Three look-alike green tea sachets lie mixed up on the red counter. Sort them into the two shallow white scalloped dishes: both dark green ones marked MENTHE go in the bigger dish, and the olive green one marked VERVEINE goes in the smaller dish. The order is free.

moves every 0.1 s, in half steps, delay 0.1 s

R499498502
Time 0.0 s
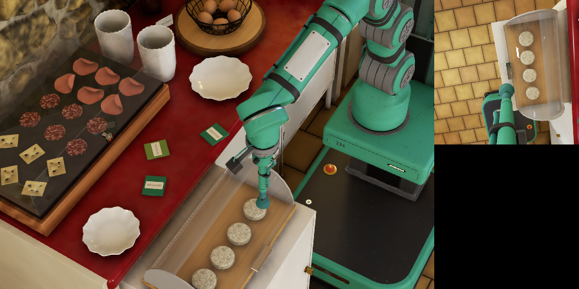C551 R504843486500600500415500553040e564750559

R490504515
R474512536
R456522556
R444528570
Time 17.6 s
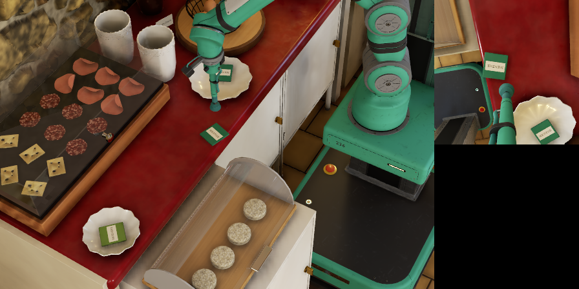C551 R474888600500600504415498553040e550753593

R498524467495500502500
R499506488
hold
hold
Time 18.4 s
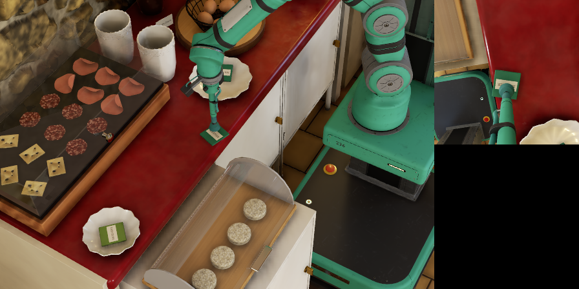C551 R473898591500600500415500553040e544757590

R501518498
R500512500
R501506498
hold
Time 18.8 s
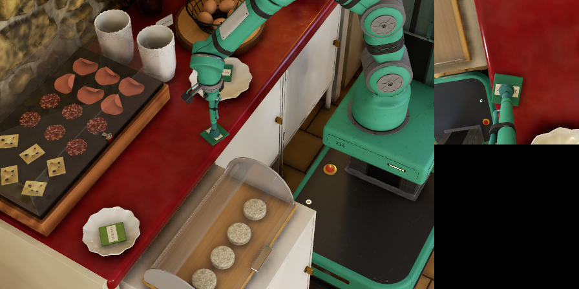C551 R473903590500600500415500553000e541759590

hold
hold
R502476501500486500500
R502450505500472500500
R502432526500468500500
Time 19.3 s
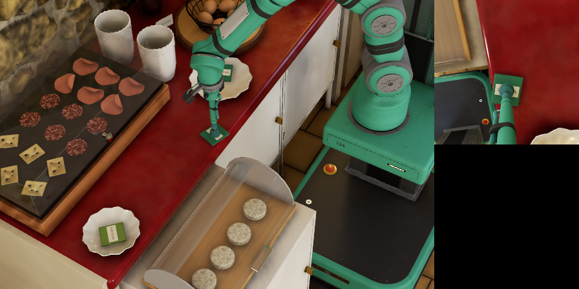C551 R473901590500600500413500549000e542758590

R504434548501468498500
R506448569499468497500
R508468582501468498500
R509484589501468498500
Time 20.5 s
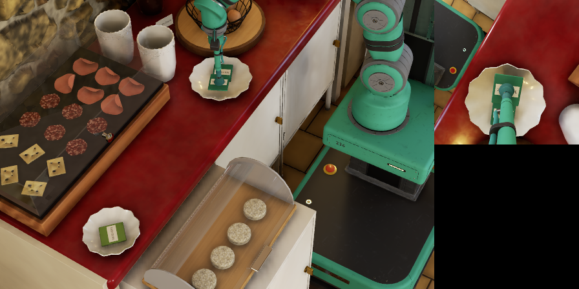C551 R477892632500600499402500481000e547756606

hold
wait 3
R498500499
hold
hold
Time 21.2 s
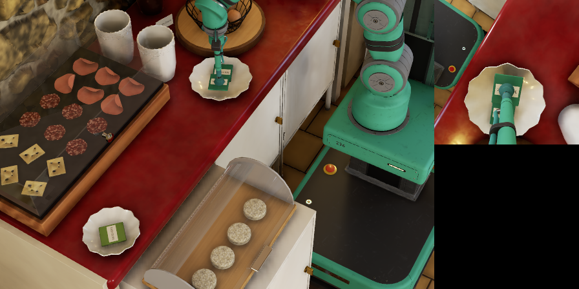C551 R477892632500600500402500481000e547755606

hold
R499520506493500501500
R498540512485500503500
R499540511480500503500
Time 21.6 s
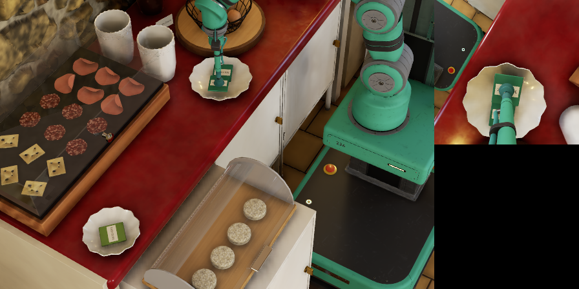C551 R476895633500600496402499481000e546756607

R500524504482500504500
R500514500489500503500
R501510498496500500530
hold
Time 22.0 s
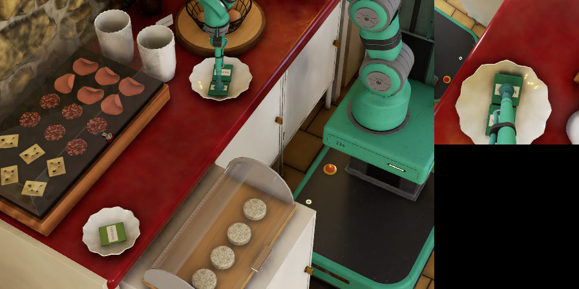C551 R476901634498599485402495481000e542760614

hold
hold
hold
hold
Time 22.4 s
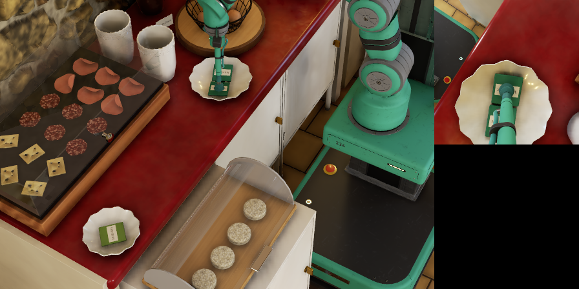C551 R476901634499599485402496481040e541761614

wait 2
R503468499506500501500
R508436498512500499500
R516410495513500498500
R524402493513500498500
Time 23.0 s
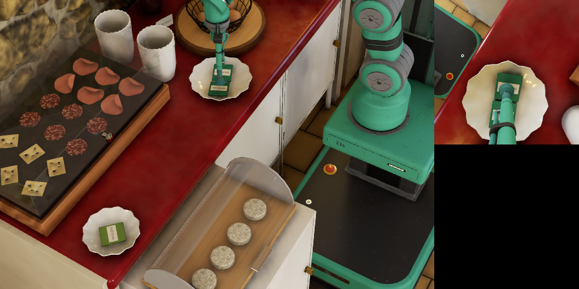C551 R477894634498599489402496481040e546757611

R534404491513500498500
R538416489513500498500
R524452493508500498500
R508484498
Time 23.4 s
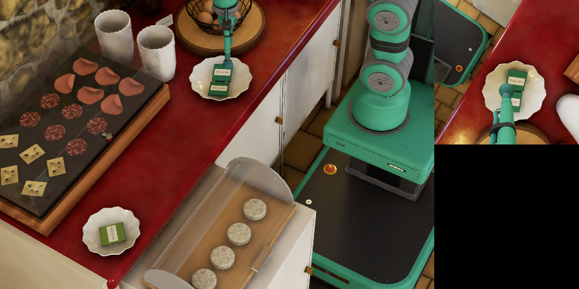C551 R484873632498600500402498481040e561748602

hold
R498498499499500497500
hold
hold
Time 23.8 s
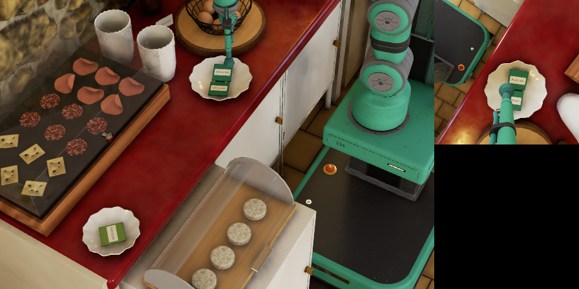C551 R485872632500600500402500481040e562748601

hold
hold
hold
hold
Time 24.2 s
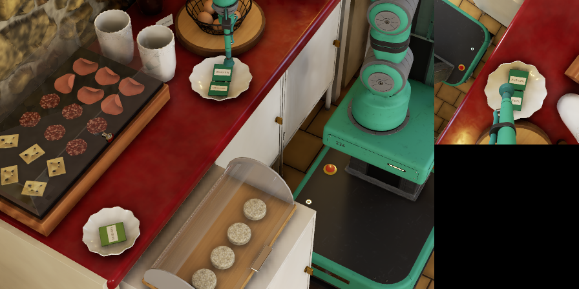C551 R485872632500600500402500481040e562748601

hold
hold
hold
hold
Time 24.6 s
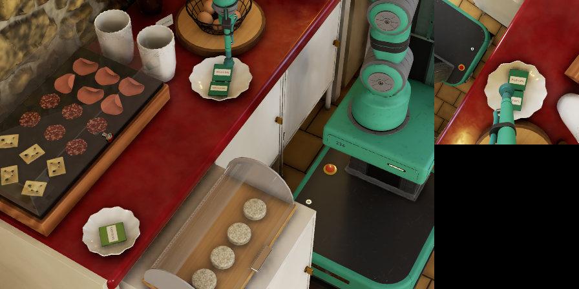C551 R485873632500600500402500481040e562748601

done
